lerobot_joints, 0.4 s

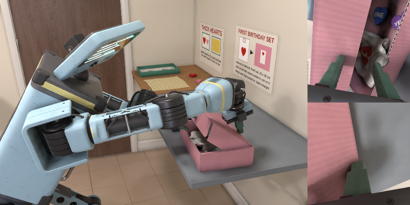R joints 135 12 -105 45 104 -70 -59, 749 -132 104, 30 13 -95, 95 -1 30, 0. L joints 92 -5 -61 106 0 -108 -30, 555 -72 139, 84 -5 -54, -54 2 -84, 50. Torso joints 293. Base. Camera 170 -1101 672, 21 90 -37, 97 -24 -4
{"right_j1.pos": 134.8, "right_j2.pos": 12.1, "right_j3.pos": -105.2, "right_j4.pos": 44.7, "right_j5.pos": 104.1, "right_j6.pos": -69.6, "right_j7.pos": -59.2, "right_grip.pos": 0, "left_j1.pos": 92.4, "left_j2.pos": -4.7, "left_j3.pos": -61.0, "left_j4.pos": 106.0, "left_j5.pos": 0.1, "left_j6.pos": -108.2, "left_j7.pos": -30.2, "left_grip.pos": 46, "t1.pos": 292.9, "forward.pos": 0.0, "left.pos": 0.0, "turn_left.pos": 0.0}

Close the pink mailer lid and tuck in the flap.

{"right_j1.pos": 134.4, "right_j2.pos": 11.8, "right_j3.pos": -105.2, "right_j4.pos": 44.2, "right_j5.pos": 104.3, "right_j6.pos": -69.8, "right_j7.pos": -59.6, "right_grip.pos": 0, "left_j1.pos": 92.1, "left_j2.pos": -4.7, "left_j3.pos": -60.2, "left_j4.pos": 105.5, "left_j5.pos": 1.3, "left_j6.pos": -108.3, "left_j7.pos": -30.7, "left_grip.pos": 46, "t1.pos": 292.7, "forward.pos": -0.1, "left.pos": 0.0, "turn_left.pos": 0.0}
